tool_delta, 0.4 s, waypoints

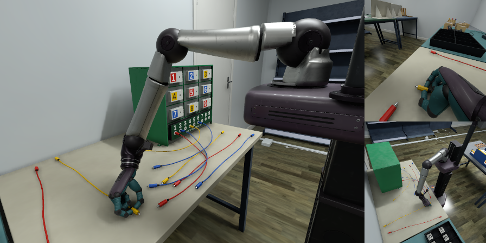R -159 422 416, 39 86 -33, -59 -3 -80, 1, tips 19 35 105, 19 57 107, 6 44 66, -10 40 59, -21 40 54. Base. Camera 418, -1 31 95, 100 3 0

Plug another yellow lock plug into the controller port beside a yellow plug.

R510501485500500500499t499507497i501492496m500501497r500501499l500501498 B500500500
